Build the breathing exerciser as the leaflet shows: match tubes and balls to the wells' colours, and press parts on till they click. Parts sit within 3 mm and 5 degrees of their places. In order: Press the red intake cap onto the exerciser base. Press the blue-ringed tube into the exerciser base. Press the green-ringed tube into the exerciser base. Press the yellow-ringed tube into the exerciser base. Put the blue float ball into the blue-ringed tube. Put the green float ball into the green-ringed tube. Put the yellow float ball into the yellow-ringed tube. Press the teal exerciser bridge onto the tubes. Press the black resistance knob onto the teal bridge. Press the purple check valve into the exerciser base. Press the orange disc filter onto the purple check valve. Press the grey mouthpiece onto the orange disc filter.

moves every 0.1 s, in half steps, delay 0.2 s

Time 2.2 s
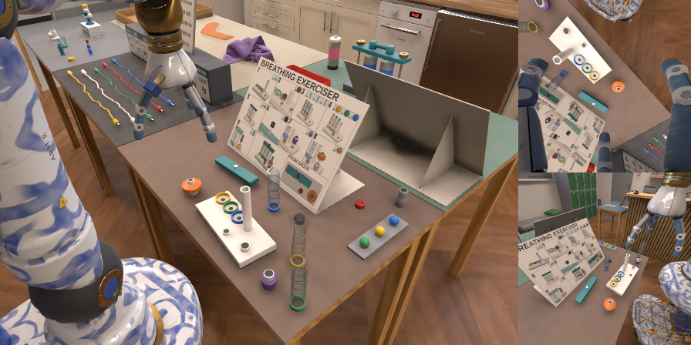C538 R458586406500600500420500560142t500418647i571541647m429541647e437512328

hold
R512502500t500506500i495497500m505497500
R531506499t500512500i490494500m510494500
R549512499t500511500i490494500m510494500
R564520498t500509499i491495499m509495499
R571524498t500506500i491495500m509495500
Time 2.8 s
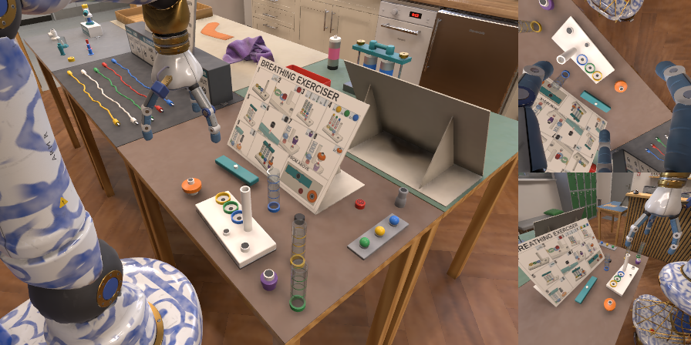C538 R462587406500600500420499560130t500427647i563536647m437536647e438512329

R571526498t500505500i490495500m510495500
R569528497t500506500i490494500m510494500
R569528497t500507500i490494500m510494500
R569528497t500508500i490494500m510494500
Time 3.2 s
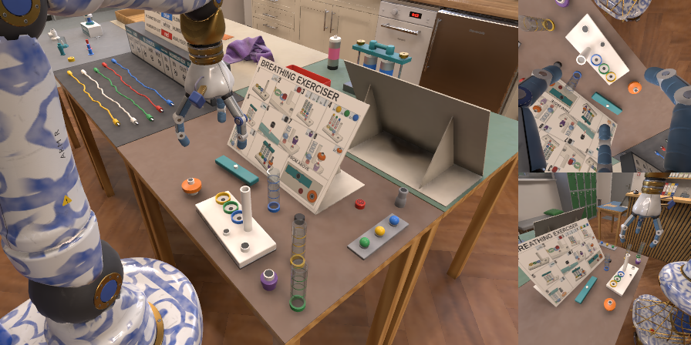C538 R477592406499600500420499560107t500435647i552530647m448530647e441513333

R569530497t500508500i490494500m510494500
R569532497t500508500i490494500m510494500
R569532497t500508500i490494500m510494500
R568532498t500508500i489494500m511494500
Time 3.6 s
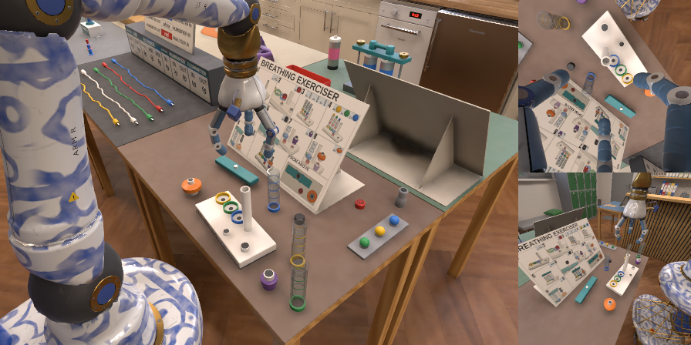C538 R491599405499600500420499560082t500445647i540523647m460523647e446514339

R567532500t500510500i490494500m510494500
R567534500500502500500t500512500i495497500m505497500
R567534500502506501500t500512500i496498500m504498500
R566534502503512502500t500512500
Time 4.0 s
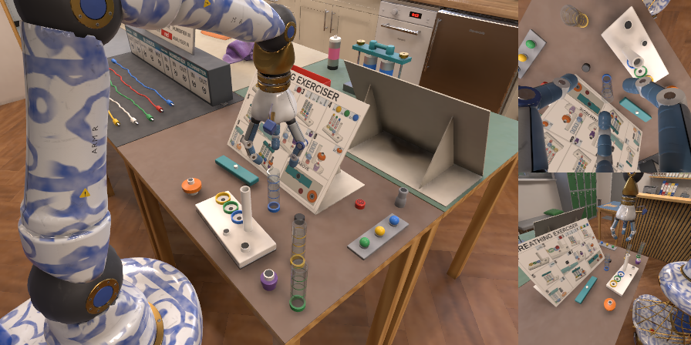C538 R506606405499600500420499560057t500456647i528516647m472516647e453517347

R566536502503516502500t500509498i486492495m514492495
R565538503505518503500t500502500i499500500m501500500
R566538506505520503500t500501500
R565538508505520503500
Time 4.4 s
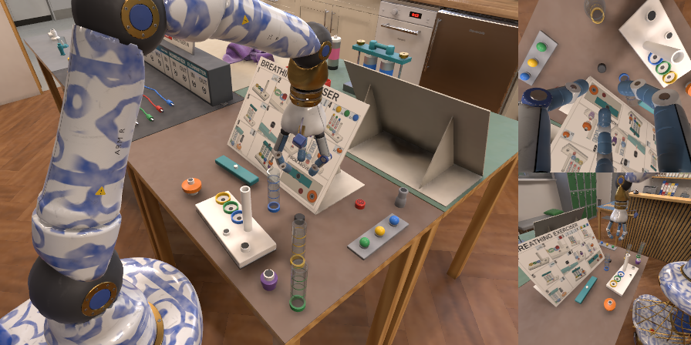C538 R520614405497600502426497567036t500470646i521512645m479512645e462522353

R564540510505520503500
R560542512505518503500i502500500
R559544514506518501500i501500500m499500500
R558544520504516500500
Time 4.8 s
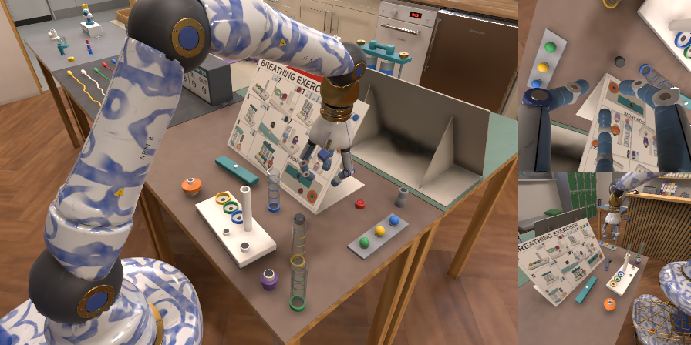C538 R534622407494600505436492576043t500470646i525515647m475515647e473529359

R556544523
R554546527503504499500
R550548529
R548548533
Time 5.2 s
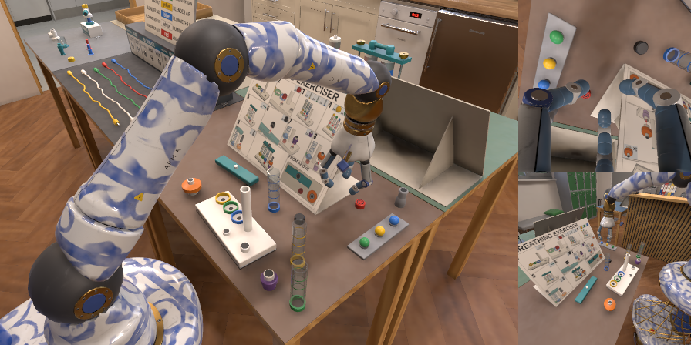C538 R546631411493599508443490582044t500470646i526515647m474515647e483539365

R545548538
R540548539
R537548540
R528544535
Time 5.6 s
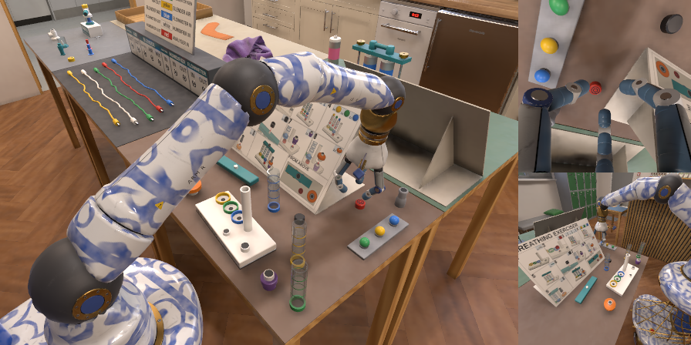C538 R555642418493599509444489582044t500470646i526515647m474515647e493554370

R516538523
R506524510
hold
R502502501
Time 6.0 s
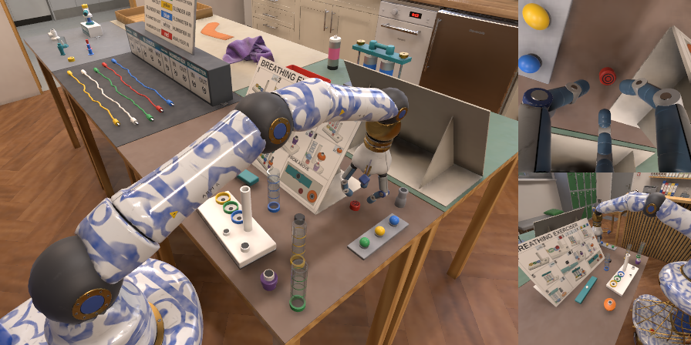C538 R560651424494599509444489582044t500470646i526515647m474515647e498569374

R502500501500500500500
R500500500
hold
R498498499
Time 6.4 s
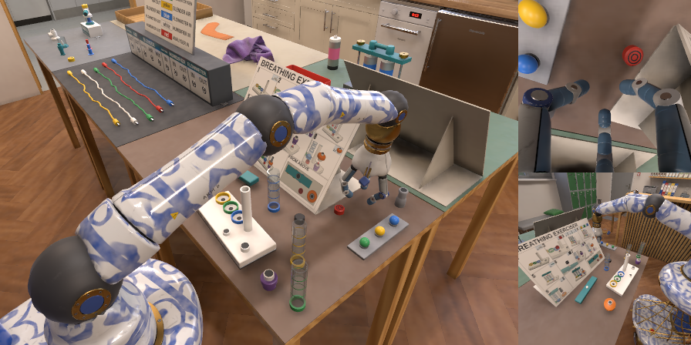C538 R561651424494599509444489582044t500470646i526515647m474515647e499570374

R490486494502498501500
R478476487504496500500
R458482480506494501500
R439498478508492502500
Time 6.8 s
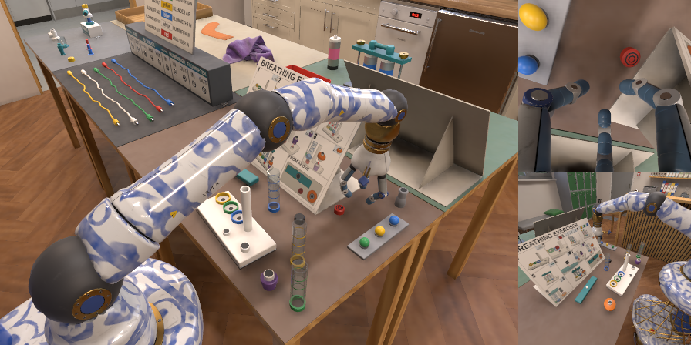C538 R559650424493599510443488581044t500470646i526515647m474515647e498568374

R442514480508492502500e471440486
R457520486506494501500e483468493
R478516494e493488496
R492506498e498498499
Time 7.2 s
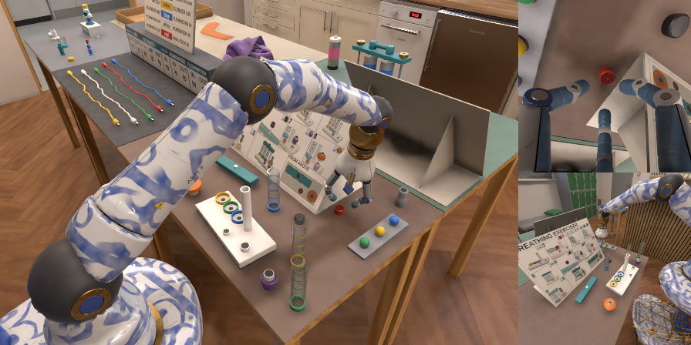C538 R548650419492599515439483577044t500470646i526515647m474515647e492553370

Re502502501
hold
R500502500t500502500i498499500m502499500
R500512500502500501500t500501500i498499499m502499499
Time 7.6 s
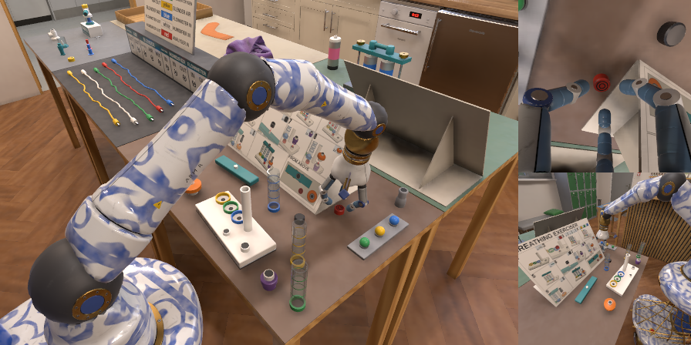C538 R547652419492598516438483577044t500470646i526515647m474515647e491551369

R500526500t500504499i494496498m507496498
R500532500t500503500i497499500m503498500
R500530500i497499499m503498499
R501520498t500500501i501501501m499500501
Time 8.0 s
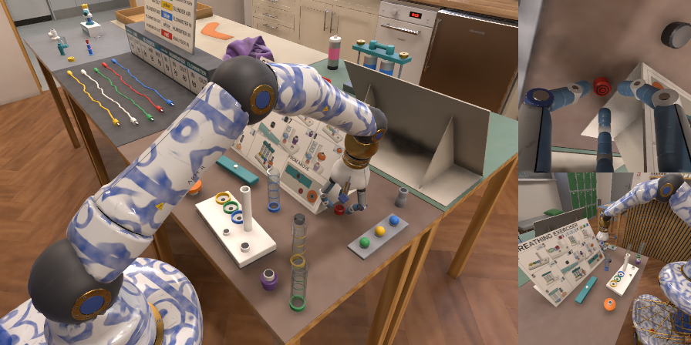C538 R546655419491598516438482577036t500473646i522513646m478513646e492553369

Rt500501500i499499500m501499500
R500502500t500503499i496497499m505497499
Rt500503499i494496498m507496498
Rt500504499i494497498m506497498
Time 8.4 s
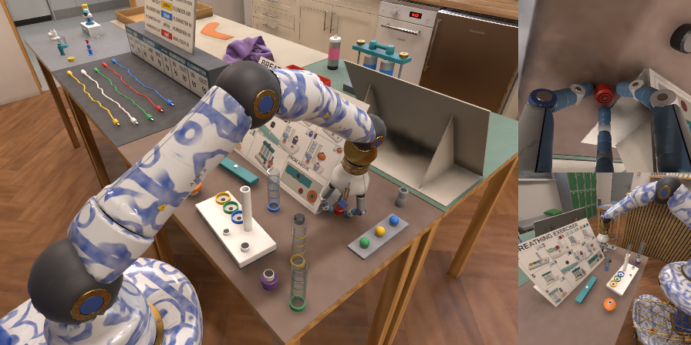C538 R547658419491598516439482577033t500475646i521513646m479512646e494555370

Ri496498499m504498499
Rt500503500i497498499
Ri497498499m503498499
hold
Rt500503499i496498499m504498499
hold
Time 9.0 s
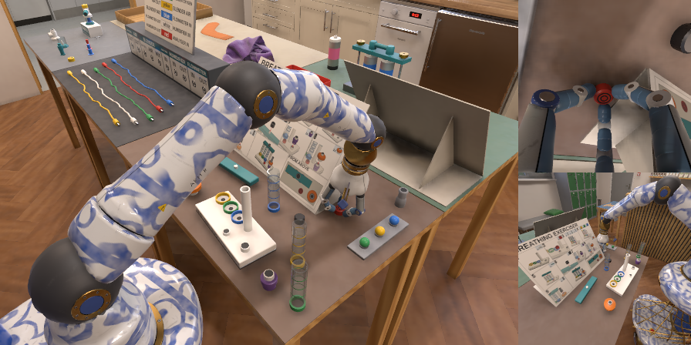C538 R547659419491598516439482577022t500479646i516510645m484509645e493555370

hold
Ri496497499
R500498500t500504499i495497498m505497498
R498478499500504500500t500508497i490494495m510494495
R498454496500512500500t500511495i487492493m513493493
R486432487500528500500t500512495i486492493m513493493
R474420478500544500500
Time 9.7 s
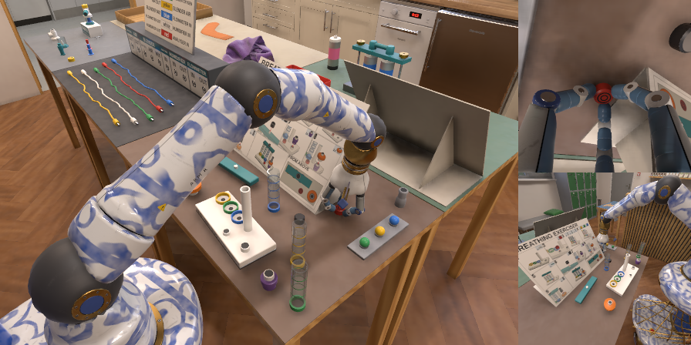C538 R547657419491598516439482577021t500480646i516509645m485508645e493554370

R457414475499552502500t500491505i508506506m492505506
R444416472499556502500t500495505i505504506m495504506
R443430478499550502500i504503505e422434482
R465460489497530501500t500502501i499499502m501500502
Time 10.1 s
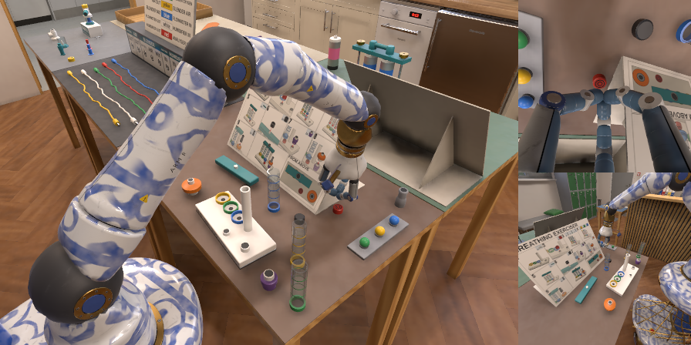C538 R542641415497598518463482591002t500488642i507504642m493503641e483540365

Rt500504501i497498501m503498501
R500502500t500504500i496497500m504498500
Rt500505500i495497500m505497500
Rt500505500i495497500m505497500
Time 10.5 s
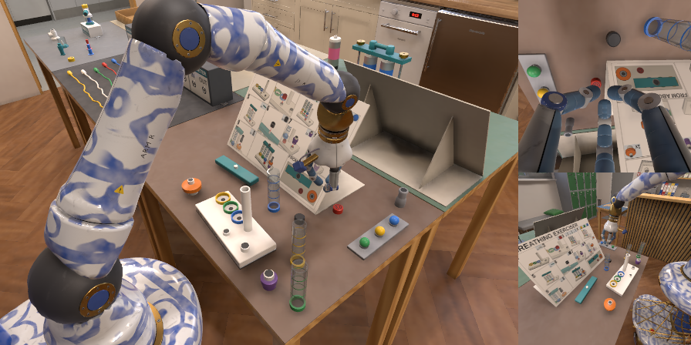C538 R534632412501598518485482597009t500486646i511506647m490506647e473531363

R506494501500496500500t500495500i506504500m493504500
R517484503500488500500t500488500i512507499m488507499
R529486506502480501500t500483500i516510499m483510499
R539498509502476501500t500487500
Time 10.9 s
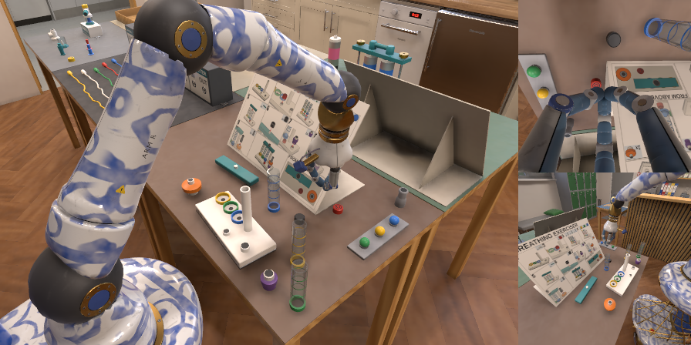C538 R535632412500598518484483597002t500490647i508504648m493504647e473531363

R541518513502472501500
R535538516503470499500
R526552515503468499500
R516558516502466501500i501500500
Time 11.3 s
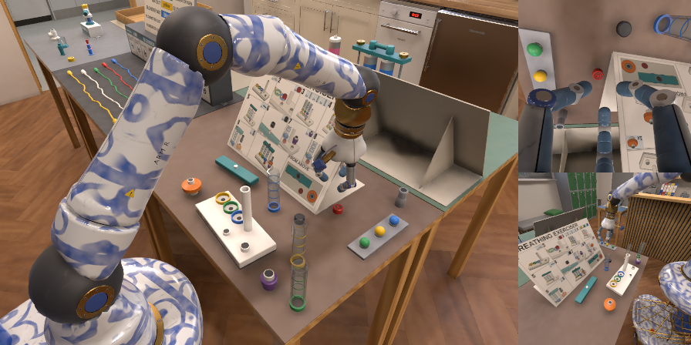C538 R542631414497598518468482593037t500473647i523513646m477513646e480536364

R510560515502466501500
R508560514503468499500
R506552513503472499500
R504540509502478501500
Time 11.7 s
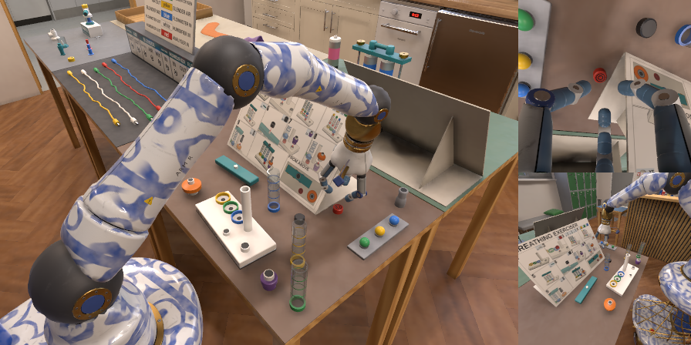C538 R546643418491598517447481583040t500472647i524514647m476514646e489546367

R502524504502486501500
R502510501
hold
hold
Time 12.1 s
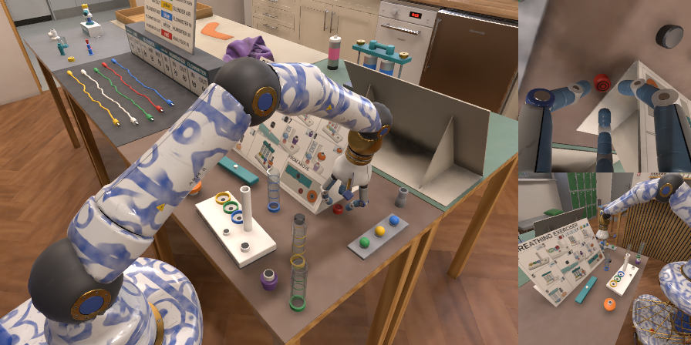C538 R546652420488598517434479572040t500472647i524514647m476514646e493553368

hold
R497512501t500501500i499499500m501500500
R497524501t500505498i494497498m505497498
R497530501t500502500i498499500m502499500
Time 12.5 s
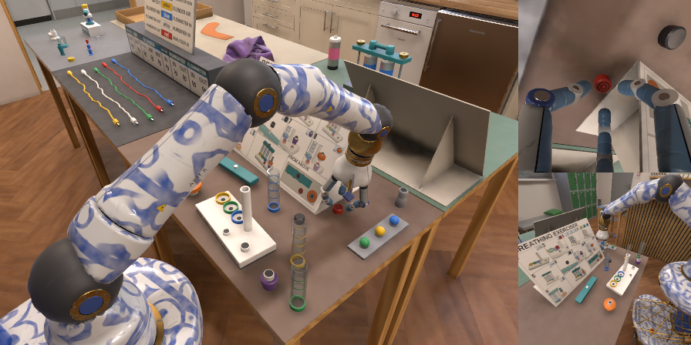C538 R546653420488598517434479572040t500472647i524514647m476514646e494553368

R498526499t500502500i498499500m502499500
Rt500503499i496498499m504498499
Rt500501500i499500500m501500500
R500502500t500503500i496498499m504498499
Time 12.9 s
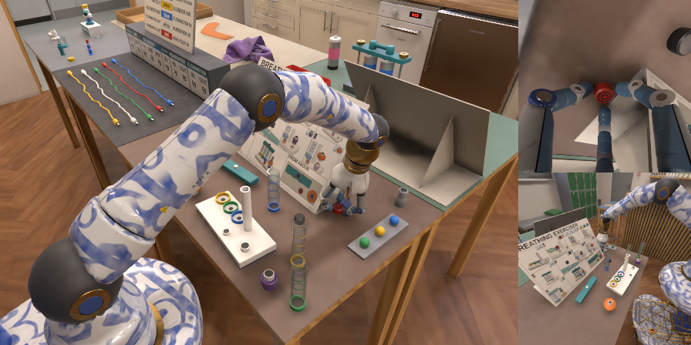C538 R546658420488598517434479572033t500475646i521512646m478513646e495556369

Rt500502500i497498499m503498499
Rt500503499i496498499
Rt500502499i497498499m503498499
Rt500502500
hold
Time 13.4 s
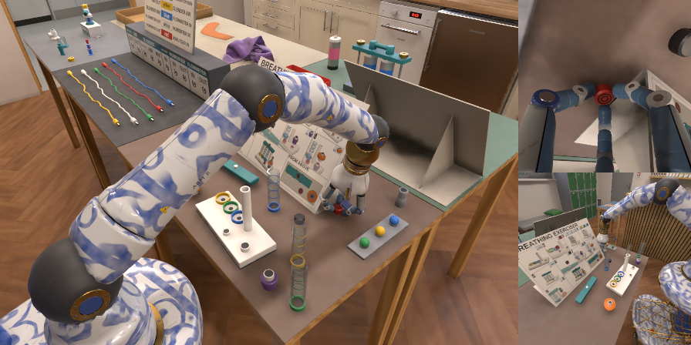C538 R546659420488598517434479572024t500479645i516510645m483510645e495556369

Ri498499500
R503498495t500502500m502499500
R505500491t500502499i497498499
R509500484t500503499m503498499
R511500481i497498499
R513500482
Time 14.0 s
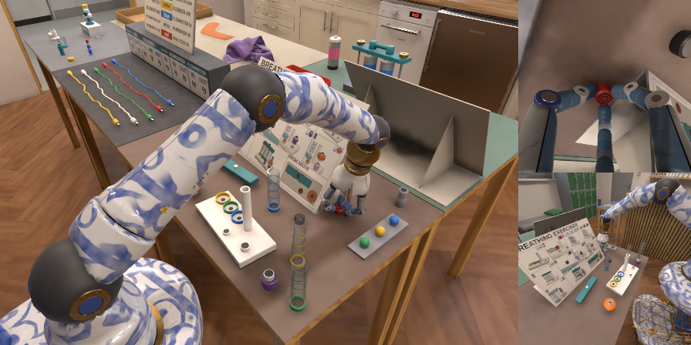C538 R546658419488598517434479572022t500480646i516509645m483510645e495556369

R511500485m503498499
R506500490
R504500493
hold
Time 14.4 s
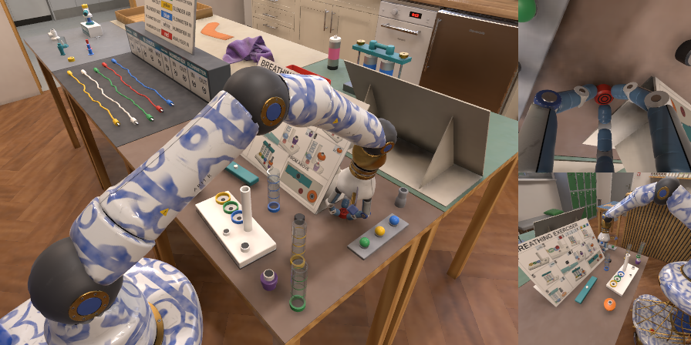C538 R549658415488598517434479572022t500481646i516509645m483510645e496556367

hold
Ri496498498
hold
Rt500502499i497499499m502499499
Rt500501500i499500500m501500500
Rt500499500i501500500m499500500
Rt500498500i502501500m499501500
Rt500498500i502501500m498501500
Rt500498500i502501500m498501500
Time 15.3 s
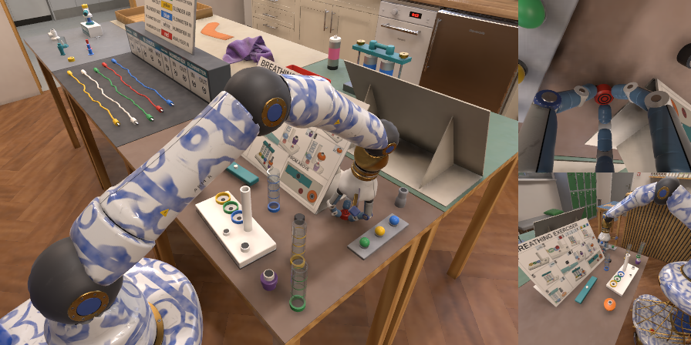C538 R549658414488598517434479572024t500479646i517510645m483510645e497556366

R500500500498500499500
R500500500495500497500
R499500502491500495500t500499500
R498502503488500493500
R498502503488500493500t500499500i502501500
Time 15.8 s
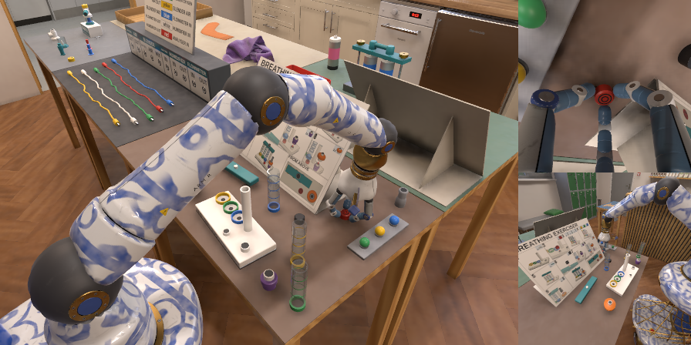C538 R549659414489598515434482573028t500478646i518511645m481511645e496556367

R501502503491500495500t500499501i502501501m499501501
Rt500498501i502501501m498501501
R500500500i502501501
Rt500501501i499499501m501499501
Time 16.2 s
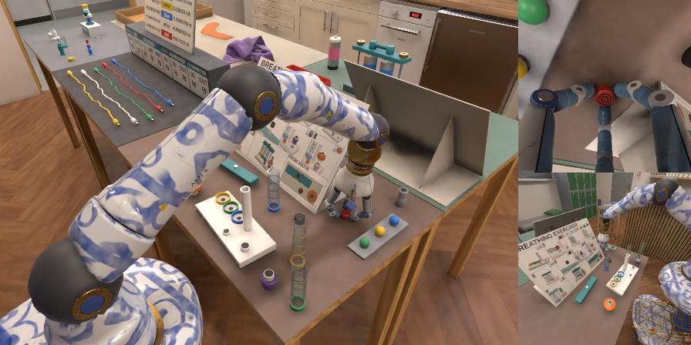C538 R549659415493599508433489573030t500477646i520512646m480512646e494556371

Rt500503501i496498501m503498501
Rt500504500i496497500m504498500
Rt500505500i495497500m505497500
Rt500505500i494497499m505497500
Rt500501500i497499499m502499499
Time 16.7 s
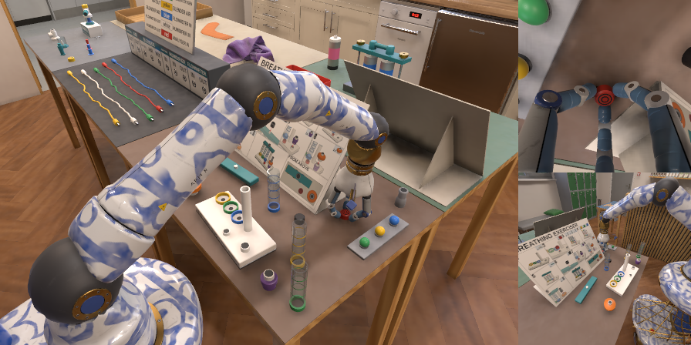C538 R549659415493599508433490573025t500480646i518510647m482510647e493556371

Rt500504498i493496496m506496496
Rt500505497i492495495m508496495
Rm507496496
Ri493496497m507497497
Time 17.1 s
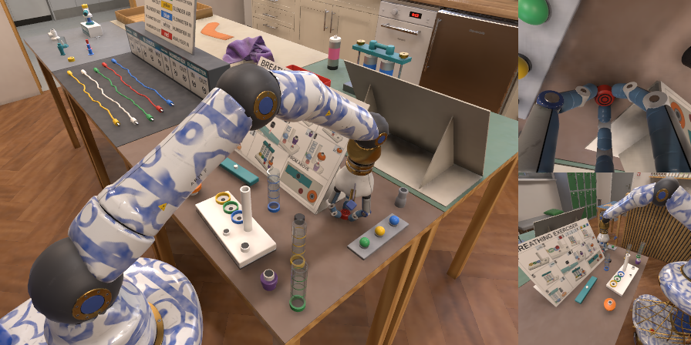C538 R549659415493599508433490573022t500481647i516509647m483509647e493556371

hold
hold
R498480499502502501500t500508496i489494494m511494495
R495458497502508501500t500512494i484491491m515491492
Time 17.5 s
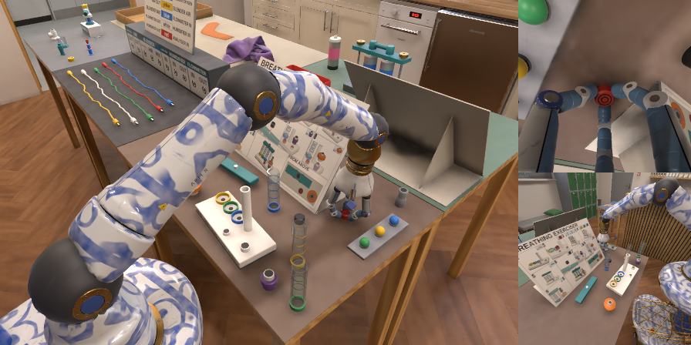C538 R549659415493599508433490573021t500481646i516509647m484509646e493556371

R484438491500522500500m516491492e468456495
R473426487500538500500
R456416484499548502500i484491491
R446412482499554502500
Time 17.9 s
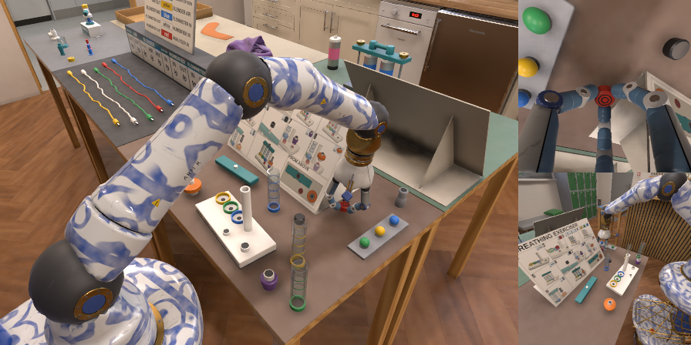C538 R547650414494599509441489580020t500482646i516509646m484509646e490551370

R434412487499558502500
R427416490499558502500
R422420491499558502500
R418424494499558502500
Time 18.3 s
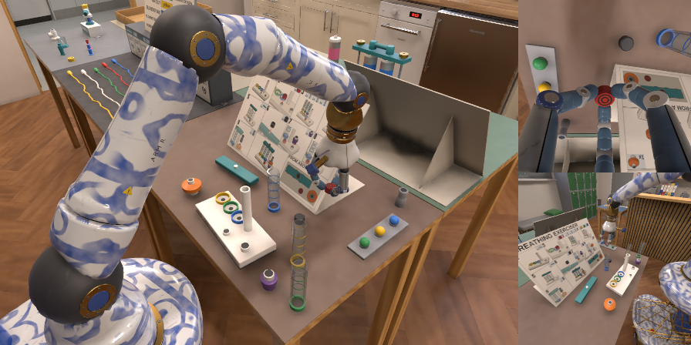C538 R535632411498599511477488597020t500482646i516509646m484509646e476535366

R411432497499558502500
R407440501497558501500
R400446501497558501500
R398456500498556503500
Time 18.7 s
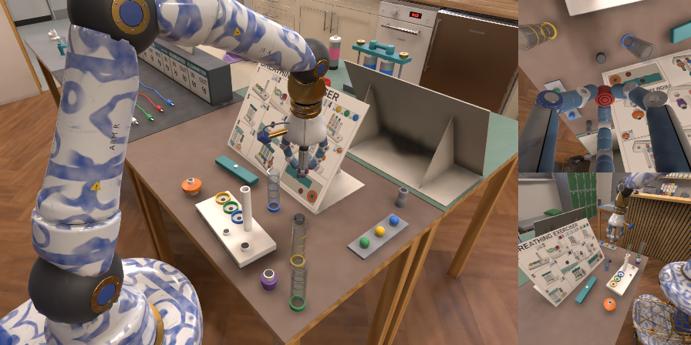C538 R518616410503599512519488597020t500482646i516509646m484509646e459523358

R395468501499558502500
R393482500499558502500
R395500497499556502500
R401520491499554502500
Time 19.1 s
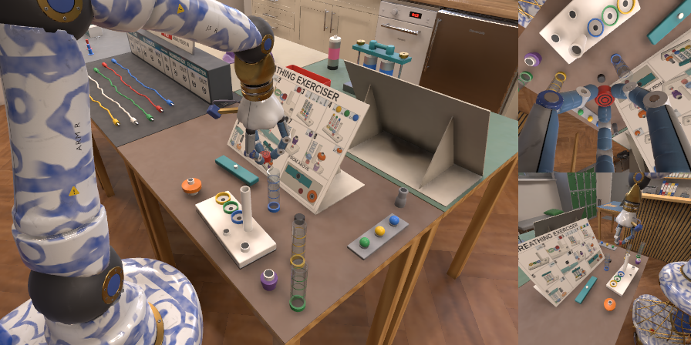C538 R496608410507599510557488581020t500482646i516509646m484509646e445516346

R417546484499554502500
R436566474499554502500
R461584468499554502500
R479594465499552502500
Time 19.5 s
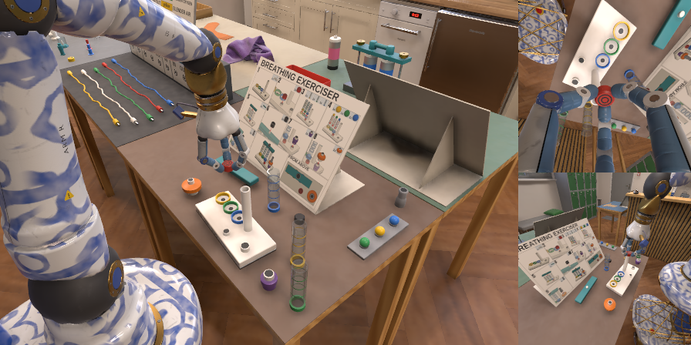C538 R477614407510599506584488553020t500482646i516509646m484509646e440514338

R493600464500534500500
R502598469500514500500e498514559
R505580480502504501500
R505558491
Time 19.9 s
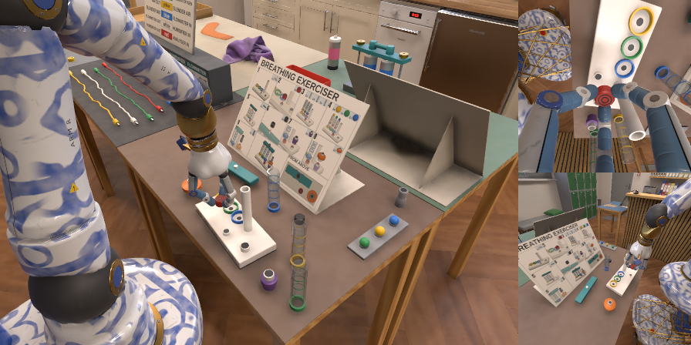C538 R474635400511599502596489526020t500482646i516509646m484509646e440515344

R503532495
hold
hold
Ri484492492m516492491
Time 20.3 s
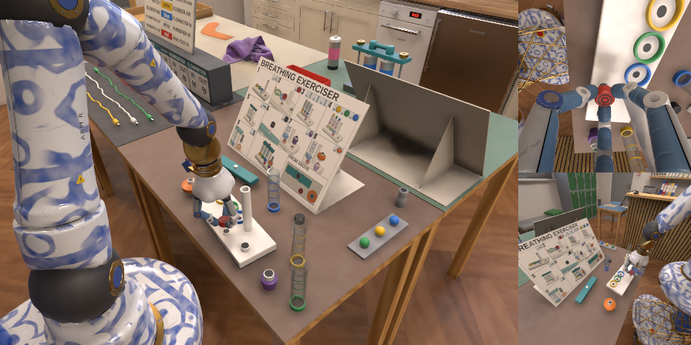C538 R474645398511599503596489525020t500482646i516509646m484509646e440518354

R500500500
R504510498499500502500t500512495i482492491m517491491
R506522497
R505526499t500512494
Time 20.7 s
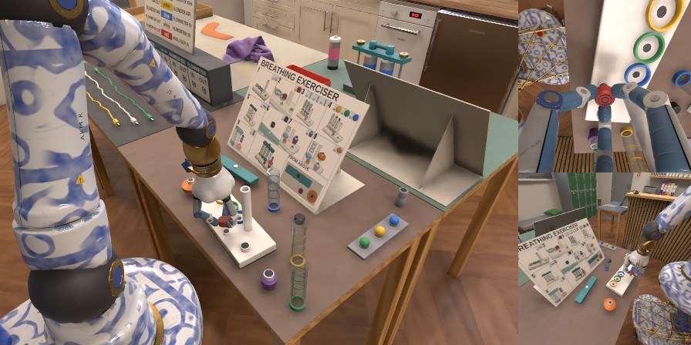C538 R474645398510599503596489525020t500482646i516509646m484509646e440518354

R501526498
R500524500
R500524500
R500522500
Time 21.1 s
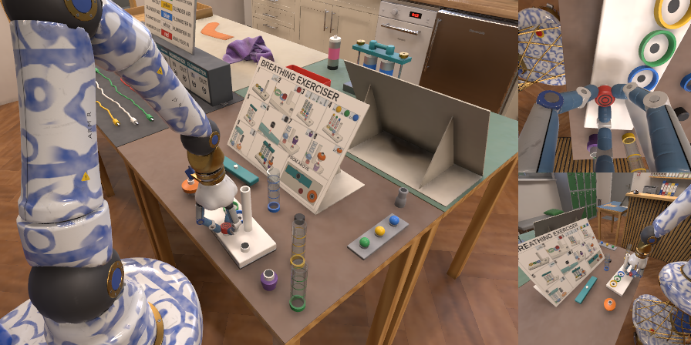C538 R475651397510599502596490525020t500483645i516509646m484509646e442520359

R500522500
R502520501i483489490m517490490
hold
hold
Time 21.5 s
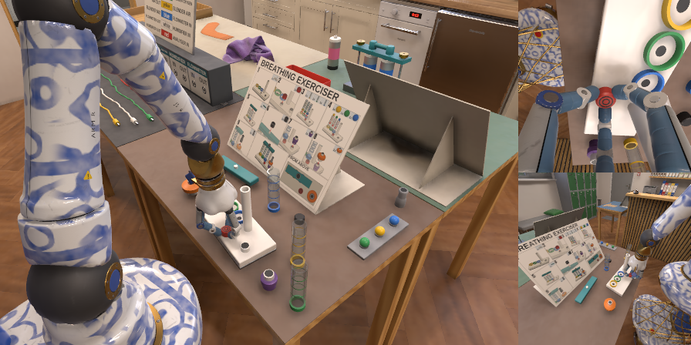C538 R475653397510599503596490525019t500484644i515510646m484510646e443521362

R502508501t500507498i487491493m513492493
R502498501t500505499i490493495m510494495
R502494501t500501501i495496498m506497498
R500492500t500500501i498499500m502499500
hold
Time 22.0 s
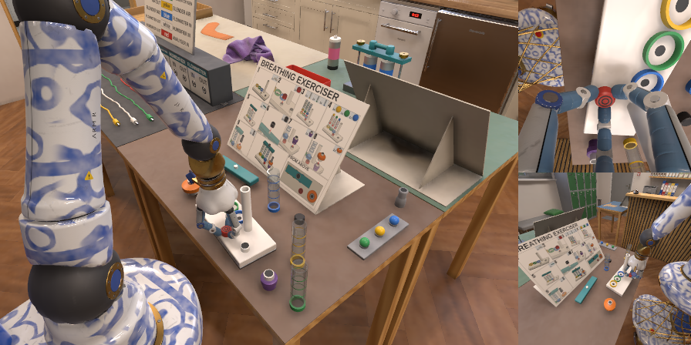C538 R475653397509600503596490525020t500482645i515509646m483509646e443521361

hold
hold
Ri498499499m502499499
Rt500501500i499500500m501500500
Rt500499500i501500500m499500500
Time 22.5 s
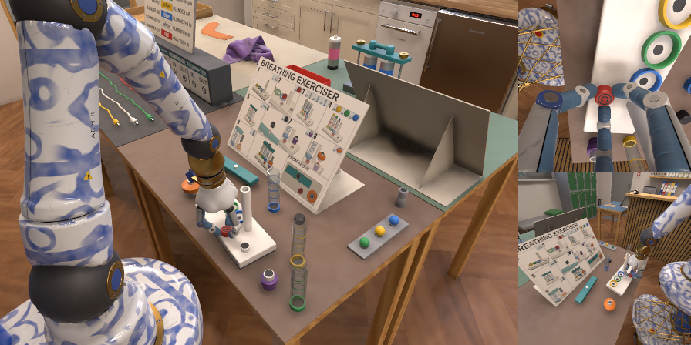C538 R475652397510599503596490525024t500480647i517510647m482510647e442521361

Rt500498500i501501500m499501500
Rt500498500i502501500m498501500
Rt500497500i503502500m498501500
Rt500497500i504502500m498501500
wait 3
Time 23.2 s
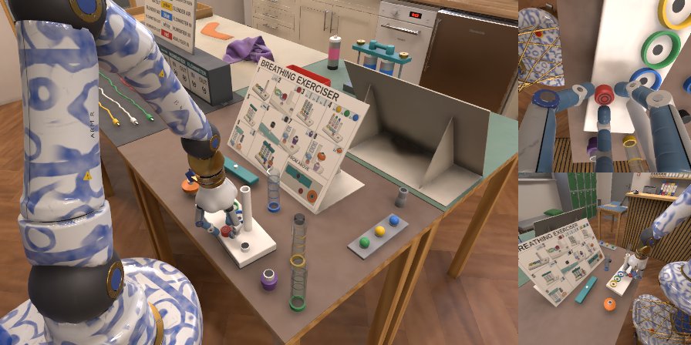C538 R475652397510599503596490525031t500477647i520512647m479511647e442521360

R500496500t500498500i501501500m499502500
R500472500499500502500t500497500i502501500m498502500
R500446500t500498500
R498418499500502504500t500494500i505503500m494503500
R497402501498502508500t500494500i505503500
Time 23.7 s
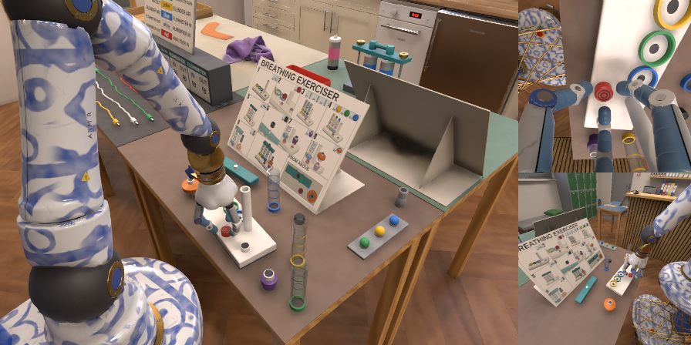C538 R475648398509600502596491525036t500474647i522513647m478513647e442520359

R501396505498502508500
R509402512496504507500
R524420523496504507500
R537440536496502507500
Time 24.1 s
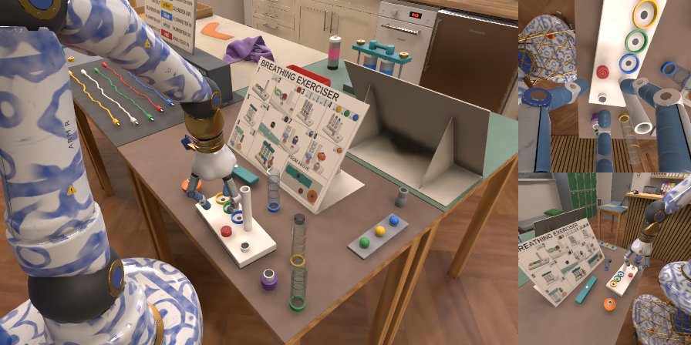C538 R475628398505600502597495524047t500468647i527516647m473515647e440514343

R556466551497502505500
R570486562
R580504570
R579514572502500501500
